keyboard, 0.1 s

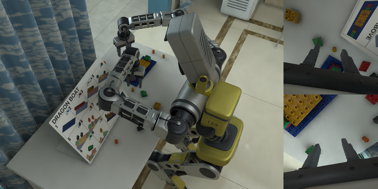R -108 1198 1238, -4 100 3, -86 -2 -52, 54. L -44 1185 985, 3 100 -8, -97 5 22, 53. Base. Camera 1274, 0 79 61, 100 0 0

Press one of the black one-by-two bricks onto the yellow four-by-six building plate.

R> a17 f1 s13 q4 L> d3 f2 s27 k2 q5
